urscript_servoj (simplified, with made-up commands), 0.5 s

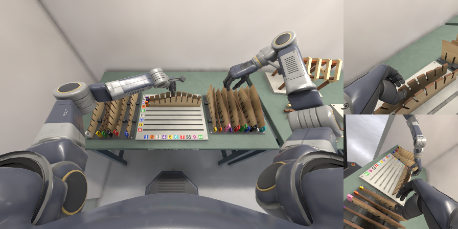R joints 46 76 -58 53 97 -103 -82, 544 -311 235, 0 0 -100, 0 100 0, 16, tips 15 32 124, 24 62 125, 6 63 125, -9 40 66, -22 39 59. L joints 18 77 -95 72 50 -49 66, 619 -13 132, 1 -22 -98, -99 12 -4, 14, tips 15 -32 124, 21 -61 126, 4 -62 126, -12 -62 121, -28 -64 109. Torso joints 672. Base. Head 0 57. Camera 105 -1 664, 54 0 -84, 0 -100 0
right: servoj([0.8089, 1.3313, -1.0129, 0.9179, 1.6904, -1.7993, -1.4384])
right: rq_move(213)
right: set_thumb([0.015, 0.032, 0.124])
right: set_index([0.024, 0.062, 0.125])
right: set_middle([0.006, 0.063, 0.125])
right: set_ring([-0.009, 0.040, 0.066])
right: set_little([-0.022, 0.039, 0.059])
left: servoj([0.3135, 1.3359, -1.6538, 1.2651, 0.8667, -0.8612, 1.1450])
left: rq_move(217)
left: set_thumb([0.015, -0.032, 0.124])
left: set_index([0.021, -0.061, 0.126])
left: set_middle([0.004, -0.062, 0.126])
left: set_ring([-0.012, -0.062, 0.121])
left: set_little([-0.028, -0.064, 0.109])
set_torso([0.672])
set_base([0.000, 0.000, 0.0000])
set_head([0.0014, 0.9997])

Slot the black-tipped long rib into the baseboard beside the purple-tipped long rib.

right: servoj([0.8084, 1.3316, -1.0129, 0.9168, 1.6903, -1.7992, -1.4389])
right: rq_move(212)
right: set_thumb([0.015, 0.031, 0.124])
right: set_middle([0.006, 0.062, 0.125])
right: set_little([-0.021, 0.039, 0.060])
left: servoj([0.4397, 1.4056, -1.6331, 1.4490, 0.8091, -1.1034, 1.3967])
left: rq_move(213)
left: set_index([0.021, -0.062, 0.126])
left: set_middle([0.004, -0.061, 0.126])
left: set_ring([-0.012, -0.063, 0.121])
left: set_little([-0.028, -0.065, 0.109])
